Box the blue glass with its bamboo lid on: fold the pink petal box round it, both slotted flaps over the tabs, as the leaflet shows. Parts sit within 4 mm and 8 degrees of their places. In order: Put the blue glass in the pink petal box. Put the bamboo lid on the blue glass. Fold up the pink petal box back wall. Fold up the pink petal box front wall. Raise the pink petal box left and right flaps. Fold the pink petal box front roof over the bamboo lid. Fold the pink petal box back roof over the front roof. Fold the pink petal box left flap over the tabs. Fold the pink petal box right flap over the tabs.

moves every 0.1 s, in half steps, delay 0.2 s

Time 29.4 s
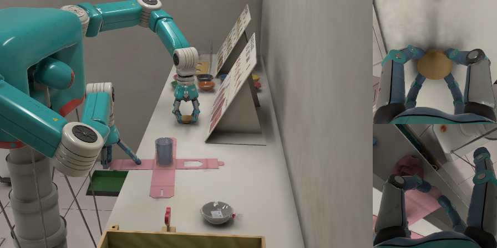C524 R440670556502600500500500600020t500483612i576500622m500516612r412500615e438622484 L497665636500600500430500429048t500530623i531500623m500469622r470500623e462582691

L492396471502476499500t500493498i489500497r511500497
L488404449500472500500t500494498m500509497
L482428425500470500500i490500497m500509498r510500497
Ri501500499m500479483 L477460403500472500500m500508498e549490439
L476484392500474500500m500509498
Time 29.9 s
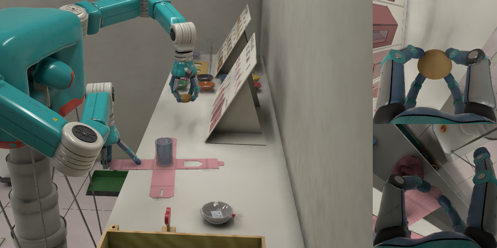C524 R440670556502600500500500600020t500483612i576500622m500516612r412500615e438622484 L496642628501600501446501416048t500531623i531500623m500469622r469500623e463573690

L476494389500476500500
Ri499500500 L475496387500476500500
L475496387499474498500
L475496387499474498500
L475498387499476498500
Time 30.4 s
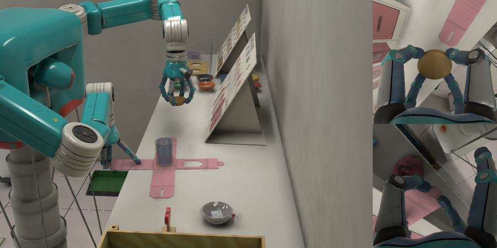C524 R440670556502600500500500600020t500483612i576500622m500516612r412500615e438622484 L490636600500600501467501405048t500531623i531500623m500469623r469500623e477574669

L475498387500476500500
L475498390498476501500e511500387
L476496402497478500500
L480496419499482498500
L486498447499488498500
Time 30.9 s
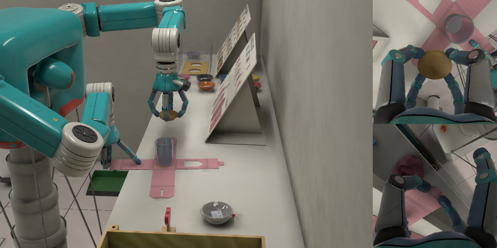C524 R440670556502600500500500600020t500483612i575500622m500516612r412500615e438621484 L484636569500600501490501400048t500531623i531500623m500469623r469500623e484575639

L494498477
hold
L498496501500500500500
hold
hold
